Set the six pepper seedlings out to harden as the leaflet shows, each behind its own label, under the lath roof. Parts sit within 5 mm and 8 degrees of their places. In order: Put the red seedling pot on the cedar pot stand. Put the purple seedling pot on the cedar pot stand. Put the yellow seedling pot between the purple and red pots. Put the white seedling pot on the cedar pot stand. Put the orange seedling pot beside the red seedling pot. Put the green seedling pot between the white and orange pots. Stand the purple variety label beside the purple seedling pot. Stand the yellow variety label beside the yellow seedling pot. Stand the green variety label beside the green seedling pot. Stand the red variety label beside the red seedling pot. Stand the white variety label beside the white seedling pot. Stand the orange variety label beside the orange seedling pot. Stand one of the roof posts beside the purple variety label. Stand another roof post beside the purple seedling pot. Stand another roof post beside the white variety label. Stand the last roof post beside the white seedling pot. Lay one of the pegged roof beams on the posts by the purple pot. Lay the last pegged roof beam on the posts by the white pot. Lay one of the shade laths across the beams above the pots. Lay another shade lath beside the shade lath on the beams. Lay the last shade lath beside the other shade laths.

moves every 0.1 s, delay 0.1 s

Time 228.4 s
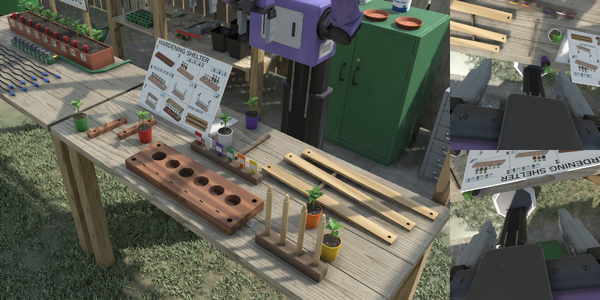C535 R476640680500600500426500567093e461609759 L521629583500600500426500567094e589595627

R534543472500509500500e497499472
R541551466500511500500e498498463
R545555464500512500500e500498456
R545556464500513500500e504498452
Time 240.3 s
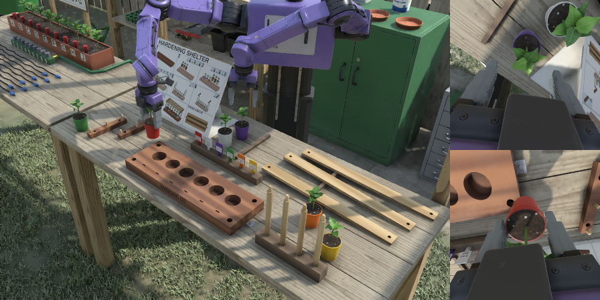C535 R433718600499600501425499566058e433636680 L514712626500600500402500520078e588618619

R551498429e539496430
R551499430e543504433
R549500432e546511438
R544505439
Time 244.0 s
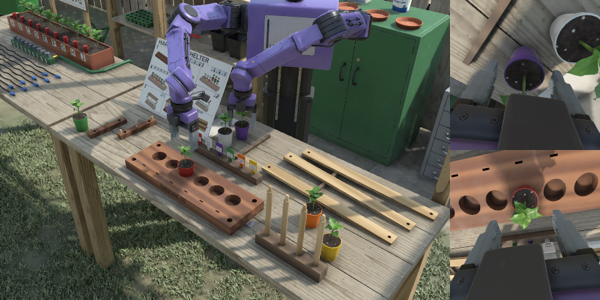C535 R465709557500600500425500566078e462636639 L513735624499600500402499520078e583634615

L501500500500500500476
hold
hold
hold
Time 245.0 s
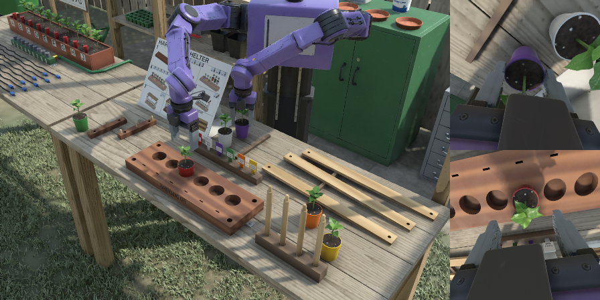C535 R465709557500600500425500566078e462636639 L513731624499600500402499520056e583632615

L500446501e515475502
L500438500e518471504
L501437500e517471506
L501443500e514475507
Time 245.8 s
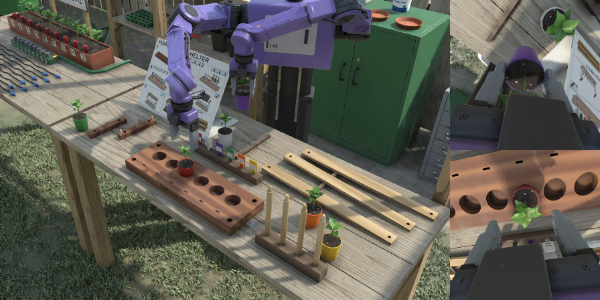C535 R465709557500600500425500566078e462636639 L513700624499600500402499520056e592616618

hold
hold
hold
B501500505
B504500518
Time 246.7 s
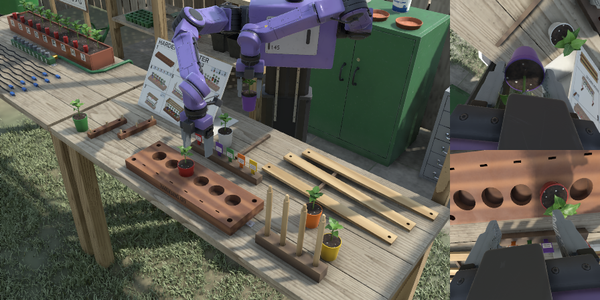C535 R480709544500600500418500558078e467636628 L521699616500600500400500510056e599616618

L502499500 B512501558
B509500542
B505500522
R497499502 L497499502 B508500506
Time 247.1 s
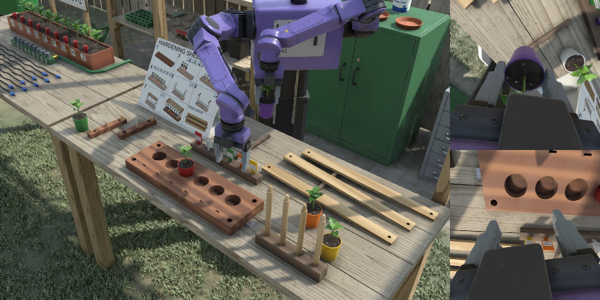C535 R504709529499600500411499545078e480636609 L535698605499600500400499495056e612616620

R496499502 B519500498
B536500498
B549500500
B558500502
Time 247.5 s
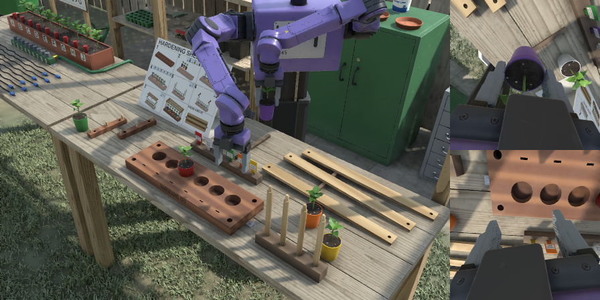C535 R503707522500600499411500545078e480635602 L534698598500600499400500495056e612616613

B561500502
B557500502
B547500501
R500497504 B532500500
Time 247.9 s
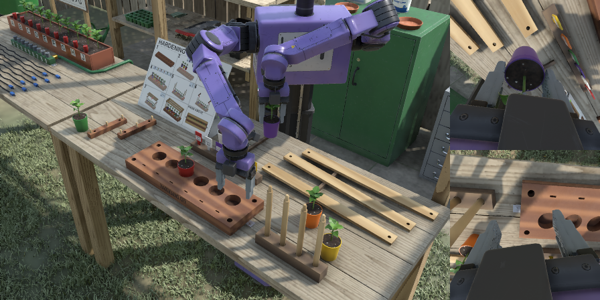C535 R505709496500600500411499545078e482635578 L536699572499600500400499495056e614616590

B516500500
B504500495
B500500486
B500500473
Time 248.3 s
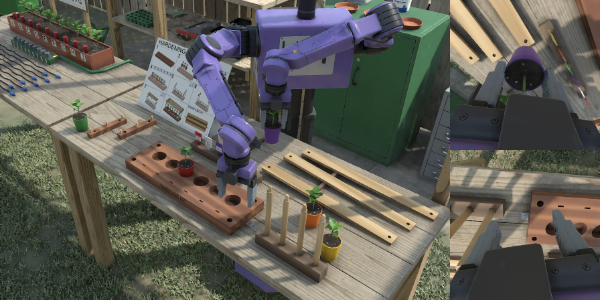C535 R505709491500600500411500545078e483636569 L536699567499600500400499495056e614616582

R498500500 L498500501 B501500462
R497502498 B502500452
R497502499 B504500444
B504500436
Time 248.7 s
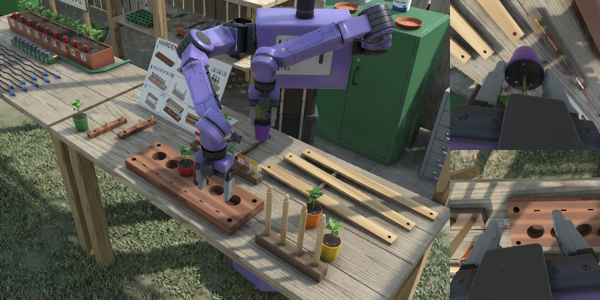C535 R488709498500600500416500555078e475635577 L526699571499600500400499506056e607616578

R499499502 B504500430
L499499501 B504500423
R499499502500501500500 L499499501 B504500418
B504500414
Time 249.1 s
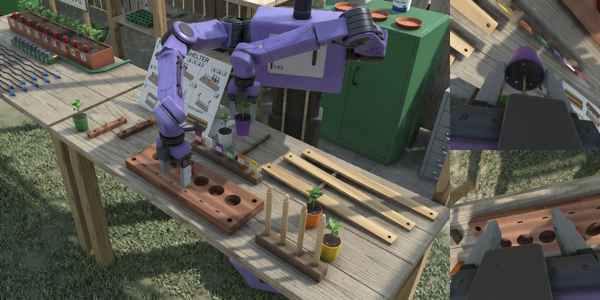C535 R458709515500600500429500570078e461635594 L510698579499600500403499525056e591616570

B504500413
B505500412
B505500412
B505500414
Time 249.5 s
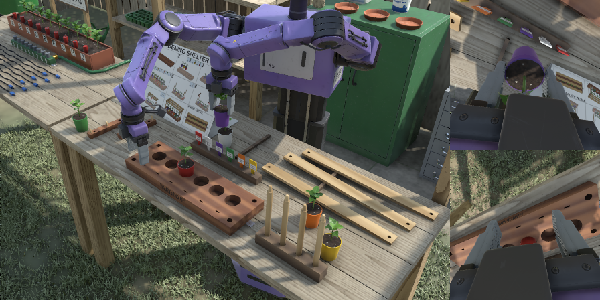C535 R426709544500600500448500585078e449635620 L492698593500600500412499548056e570616565

B504500418
B504500423
B504500429
B504500437
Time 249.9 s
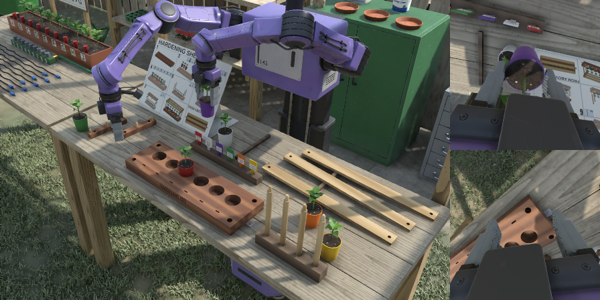C535 R405709576500600500468500595078e444635646 L480698609500600500425500566056e549616565

R501500499 B503500445
R501500498 B502500455
L501500499 B502500464
B501500476
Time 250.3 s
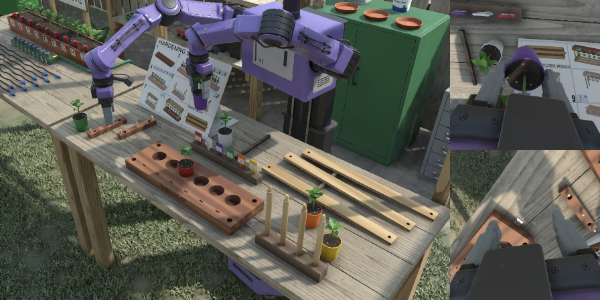C535 R395709599500600500482500598078e444635664 L474698621500600500435500576056e534616568

R501499498 B501500486
R501500497500499500500 L501499498
L501499498
hold
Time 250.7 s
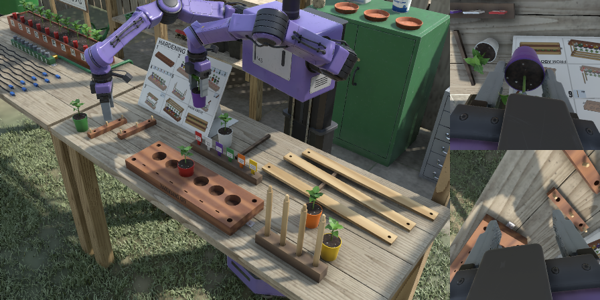C535 R393709605500600500486500599078e444635669 L473698624500600500438500579056e530616569

hold
R500499501
hold
hold
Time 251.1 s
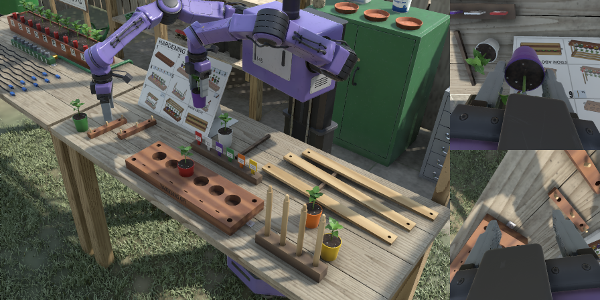C535 R393709604500600500485500599078e444636669 L473698624500600500438499579056e530616568

hold
L494503492
L486507483
L475513470
L466517459e492523487
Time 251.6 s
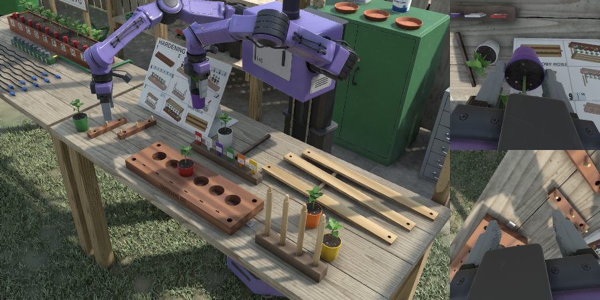C535 R393708604500600500485500599078e444635669 L472699622500600500438499578056e530617568

L459520450e490529486
L455522446e488534488
L454523445e487536493
L455524446e487538497
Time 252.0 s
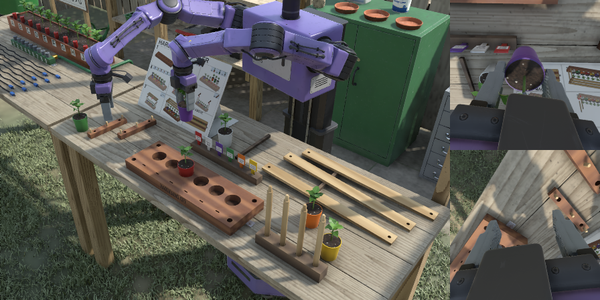C535 R393709604500600500485500599078e444635669 L459705608500600501438499579056e527625564

L457525448e486540502
L460526452e486540508
L466527459e486539513
L474527469e489535514
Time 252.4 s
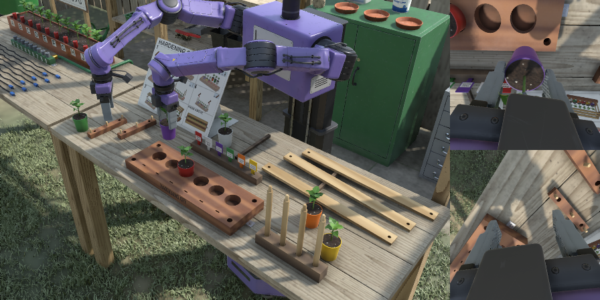C535 R393709604500600500485500599078e444635669 L445714590500600501438500579056e522638564

L484524481499500501500e492528511
L492521490
L497513497
hold
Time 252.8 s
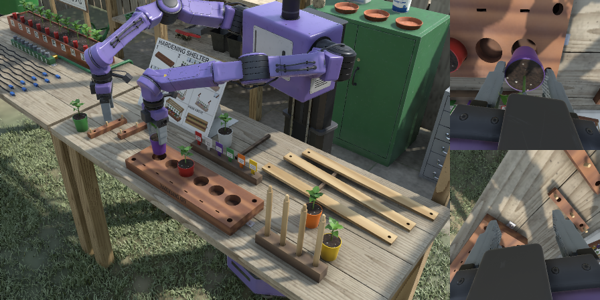C535 R393709604500600500485500599078e444636669 L438722582500600500438500579056e519648568

L499501500
hold
hold
hold
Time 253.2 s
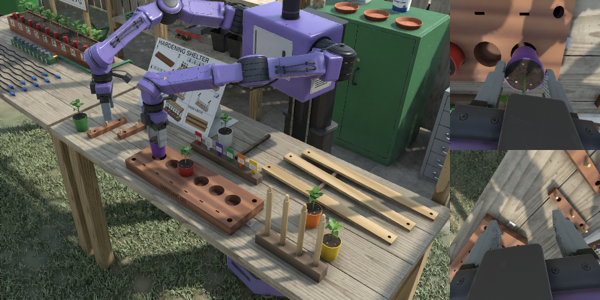C535 R393709604500600500485500599078e444636669 L438724581500600500438500579056e519650568

L500505499
L501511498
L501517498
L501519499
L500517500
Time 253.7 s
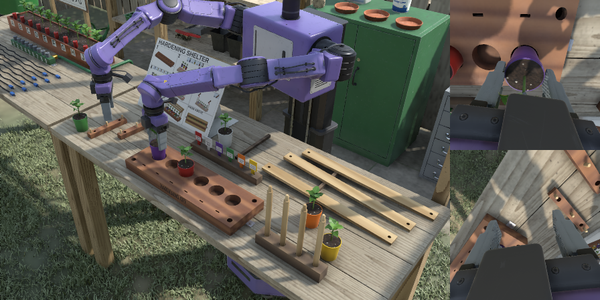C535 R393709604500600500485500599078e444636669 L438727581500600500438500579056e519651569

L500513500
L500508500
hold
hold
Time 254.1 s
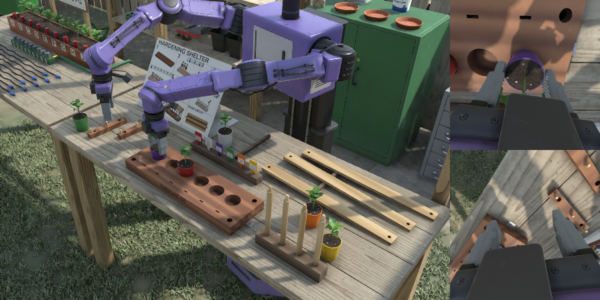C535 R393709604500600500485500599078e444636669 L438732581500600500438500579056e518654570

hold
L500500500500500500522
hold
hold
hold
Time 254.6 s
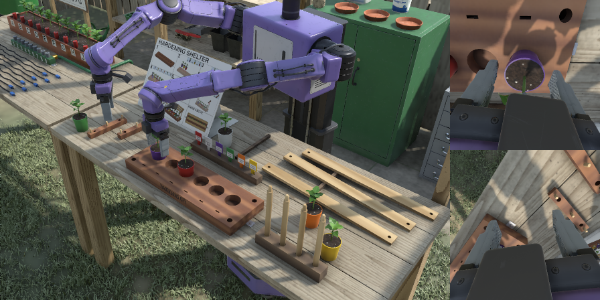C535 R393709604500600500485500599078e444636669 L438732581499600500438500579078e518654570

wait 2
L500499500
L500490500
L501480500
L501470500
L501463500
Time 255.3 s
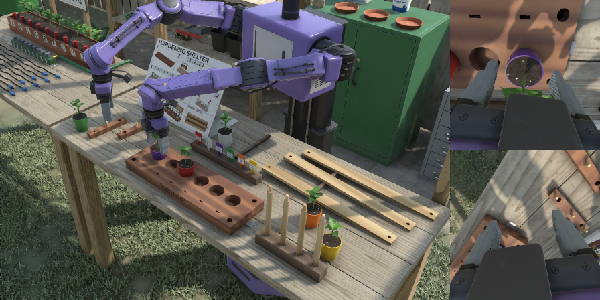C535 R393709604500600500485500599078e444636669 L438728581499600500438500579078e519653569

L501452500
L504443496e507469490
L520447483500501499500e519462470
L538460469500502499500e533460450
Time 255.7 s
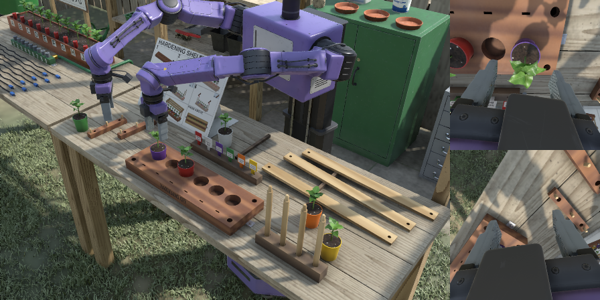C535 R393709604500600500485500599078e444636669 L439713581499600500438500579078e520644567

L555477455500503499500e545462437
R503499499 L563490449501503500500e553469436
R512499499500499500500 L566497447501503500500e557478440
R525499501500497500500 L565501448501503499500e559485447
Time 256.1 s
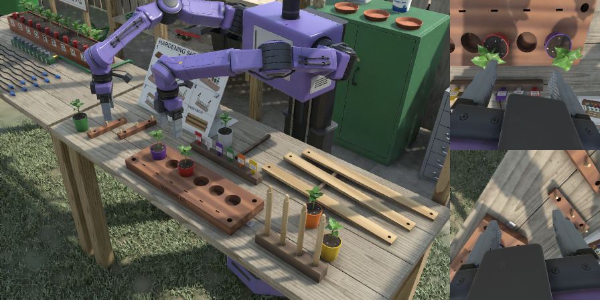C535 R393709604500600500485500599078e444636669 L455705567499600500441500580078e533631550

R544499503500495500500 L565501449500504499500e561491453
R560498505500492500500 L565502448500504499500e563495459
R573497505500491500500 L566502447500504499500e566499464
R579497505500489500500 L566502447500504499500e567503469
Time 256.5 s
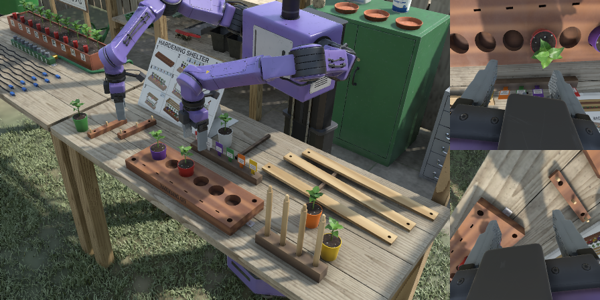C535 R407708605500600500479500598078e444630675 L476705550499600500444499583078e553627533

R581497505500488499500 L566502447500504499500e569507474
R580498505500488499500 L565502448500504499500e570511479
R580498506500488499500 L565502448500504499500e570515484
R580497505500487499500 L565502448500504499500e569518490
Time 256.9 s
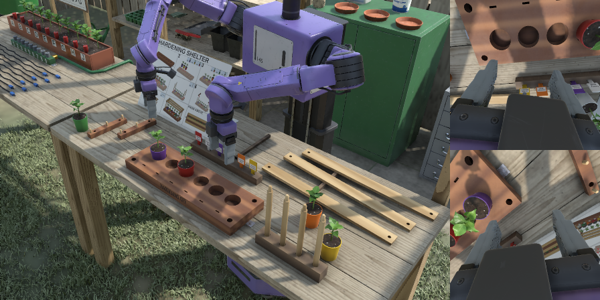C535 R433708607499600500467500594078e447621683 L497705533499600500448499585078e576628524

R580497505500487499500 L565502447500504499500e568522495
R580497505500487499500 L566503447500504498500e567525500
R580498505501487499500 L565502447500504498500e563529504
R580498505501488499500 L565502447499504499500
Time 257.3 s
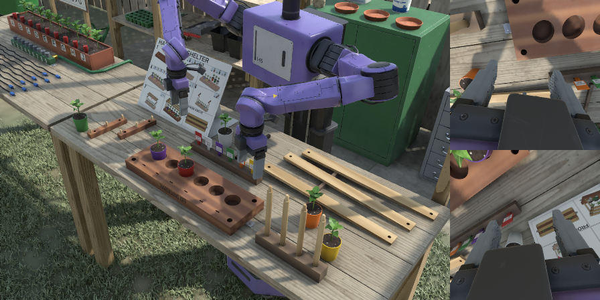C535 R459707609500600499454500589078e450616685 L518705516499600500452499588078e599635522

R577499505501489500500e514483478 L565503447499504499500
R574501505500490500500 L565503447
R565505505500491500500 L566503447500503499500
R553510504500493499500 L565502447500503499500
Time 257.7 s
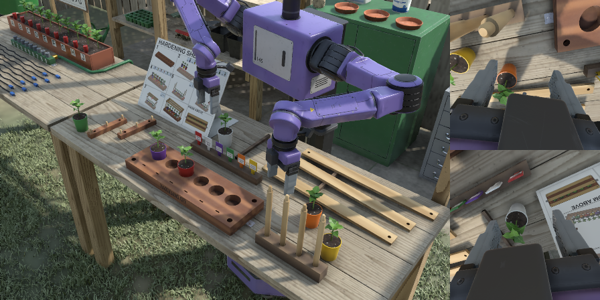C535 R484707611499600500443499582078e455610678 L539705499499600500455500589078e618646525

R537515503500495499500 L564503448500504498500
R522516501500496499500e502504480 L562505450
R511512500 L555509456500503498500
R504507500 L547513463
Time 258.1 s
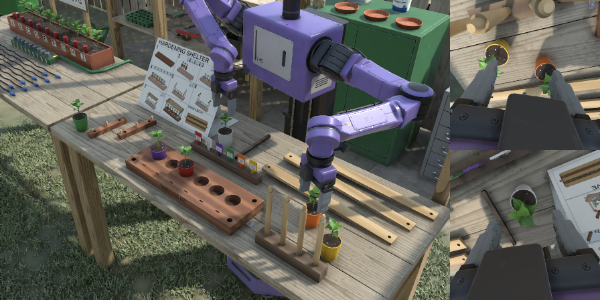C535 R496711612499600500438499578078e459607670 L560706483499600500459499591078e628655530

R501502500 L533517474
L522518483499501499500
L511514492
hold
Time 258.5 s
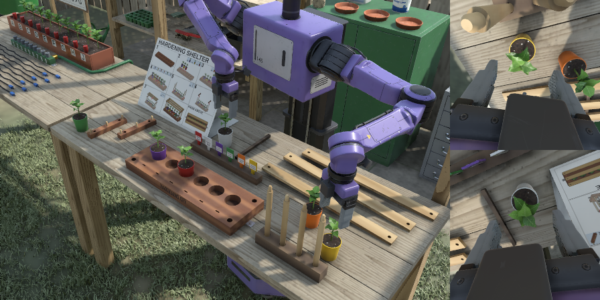C535 R497712612500600500437500578078e458608668 L570711474500600500460500592078e631658532

L501503499
hold
L500500500
hold
L500504500
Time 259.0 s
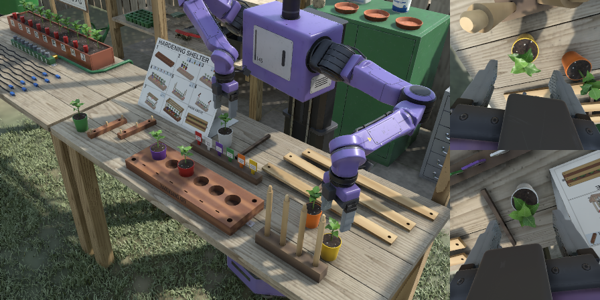C535 R497712612500600500437500578078e458608668 L571712474500600500461500592078e631658532

L500514500
L500527500
L500539500
L500544500
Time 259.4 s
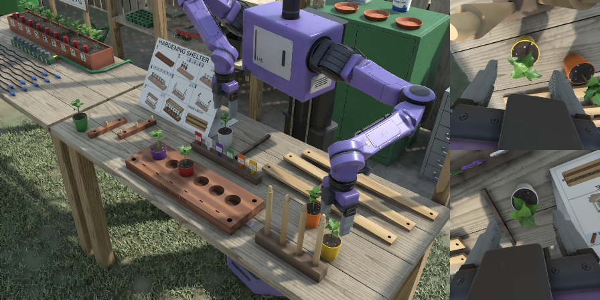C535 R497712612500600500437500578078e458608668 L571717474500600500461500592078e631658532

L501543500
L500535500
L500526501
L500517501
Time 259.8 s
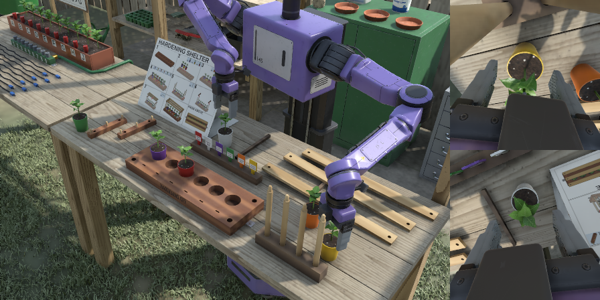C535 R497712612500600500437500578078e458608668 L571731474501600500461500592078e629657531

L500510501
L500505500
hold
hold
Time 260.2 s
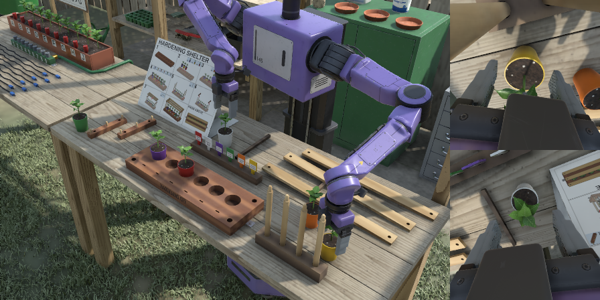C535 R497712612500600500437500578078e458608668 L571735474500600500461500592078e629657531

hold
L500499500500500500476
hold
hold
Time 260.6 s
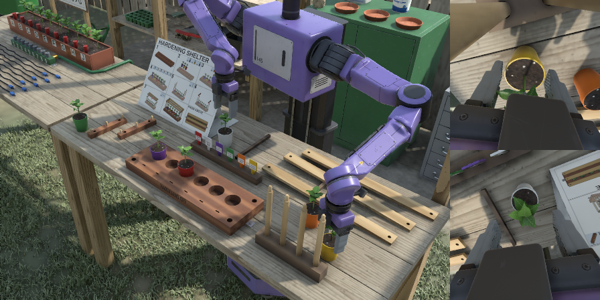C535 R497712612500600500437500578078e458608668 L571735474500600500461500592057e629657531

hold
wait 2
L499488501
L498475502500501500500
L491456507500502500500
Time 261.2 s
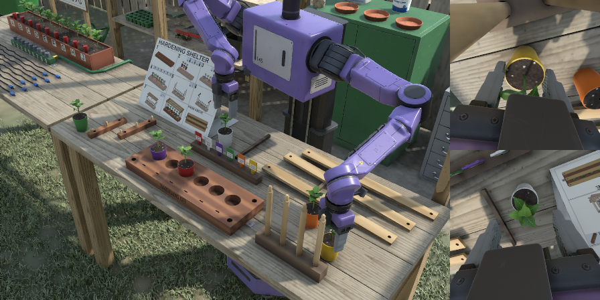C535 R497712612500600500437500578078e458608668 L571733474500600500461500592057e629657531

L482444515500503500500
L469441526500504500500
L457445535500505500500
L448454542500506500500
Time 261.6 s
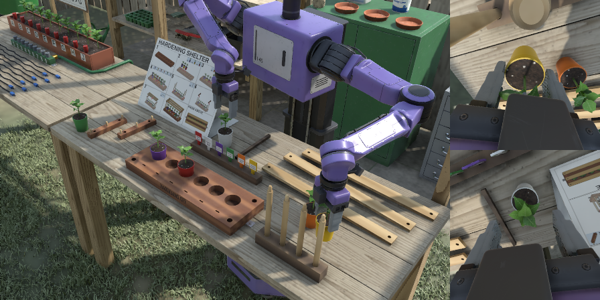C535 R497712612500600500437500578078e458608668 L565716479500600500464500593057e630658532

L442462547501506500500
L439469550501506500500
L438474551501506500500
L437477552500506500500
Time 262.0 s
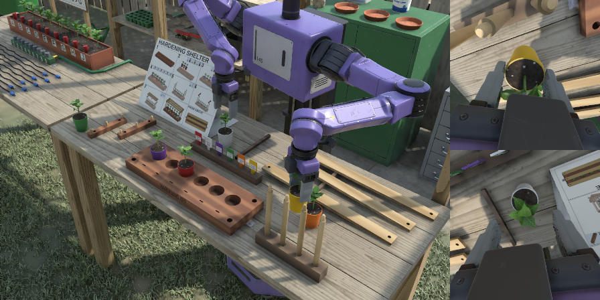C535 R497712612500600500437500578078e458608668 L546704493500600500470500595057e624651528

L437478552500507500500e454463487
L436479553501507500500e449463490
L436479553501507500500e445465493
L436479553501507501500
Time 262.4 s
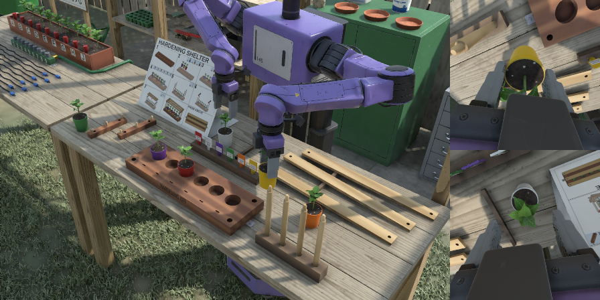C535 R497712612500600500437500578078e458608668 L526696510501600499477501597057e610638523

L436478552500507501500
L436479553501507501500
L436478553501507501500e435473512
L436479553501507500500e434478517
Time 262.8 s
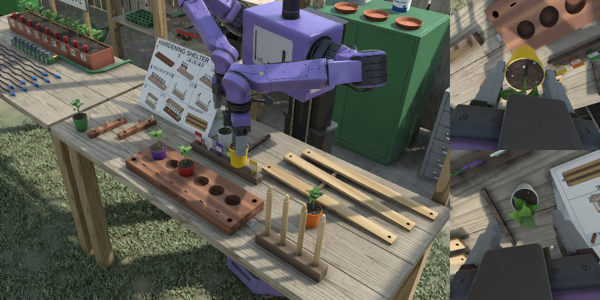C535 R497712612500600500437500578078e458608668 L505690526501600500485500599057e591627523

L436479553500507501500e434482521
L436479552500507501500e434485526
L436479553500507501500e435488531
L436484553501507501500e434494535
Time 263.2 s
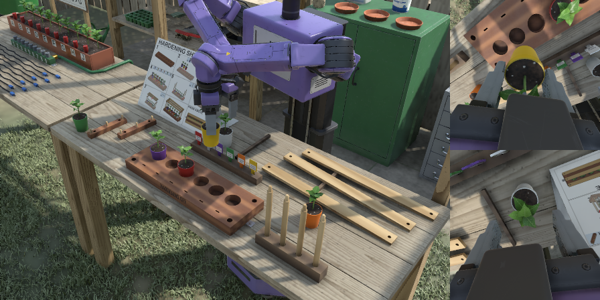C535 R497712612500600500437500578078e458608668 L484682543501600500493501600057e569620529

L435491554501507501500e435500539
L437508552501507501500e437511540
L441524548500507501500e440521539
L452546539500506501500e450531531
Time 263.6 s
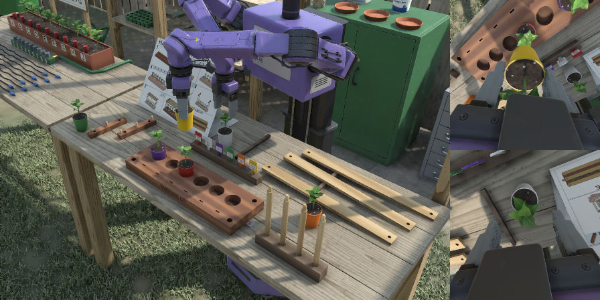C535 R497712612500600500437500578078e459608668 L463681559501600500501500600057e548619541

L464562529500506501500e461536522
L479574518500505501500e473539510
L489577509500505501500
L496572504500505501500
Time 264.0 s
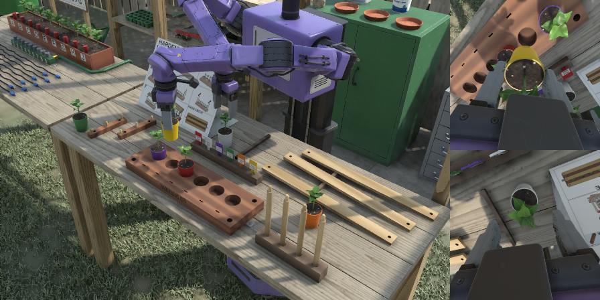C535 R497712612500600500437500578078e458608668 L452700569501600500507500600057e533630550

L498563501
L499549501500503501500
L500536501e496520499
L500520501
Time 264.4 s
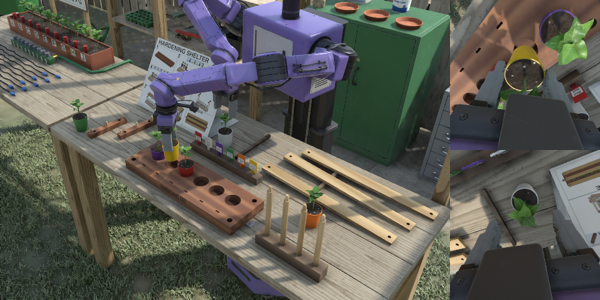C535 R497712612500600500437500578078e458608668 L451720569501600500511500599057e529640551

L501510500
hold
hold
hold
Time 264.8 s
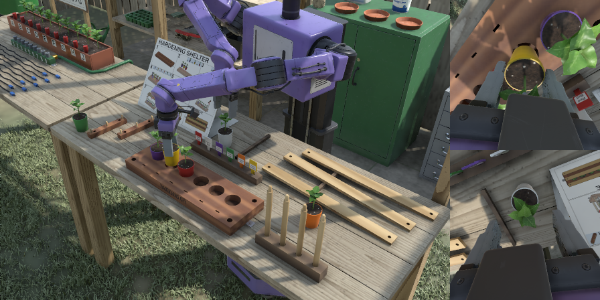C535 R497712612500600500437500578078e458608668 L451724569500600500512500599057e529643550

L500505501
L500511501
L501517501
L500518501
L500516500
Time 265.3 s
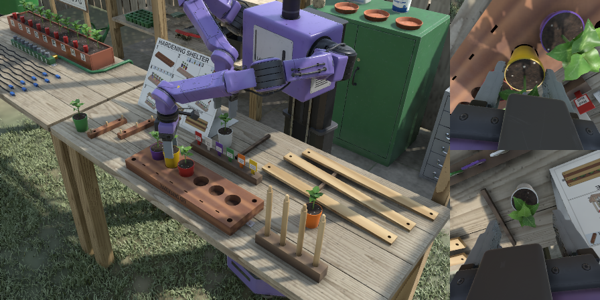C535 R497712612500600500437500578078e458608668 L451727570500600500512500599057e528645550

L500513500
hold
hold
hold
